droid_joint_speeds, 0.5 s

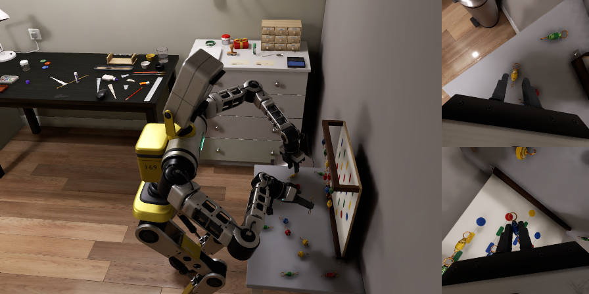R joints 69 34 -87 118 10 -85 38, 521 -87 143, 87 0 -49, -37 66 -65, 14. L joints 92 44 -108 99 76 -75 -78, 483 227 57, 16 14 -98, 68 -73 1, 30. Torso joints 310. Base. Camera 333 -1134 1205, -10 79 -61, 99 11 -3

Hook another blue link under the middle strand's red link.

[-0.21, -0.19, 0.16, -0.09, -0.39, -0.07, 0.57, 0.91, 0.00, 0.00, 0.00, 0.00, 0.00, 0.00, 0.00, 0.73, 0.000, 0.000, 0.000, 0.000]
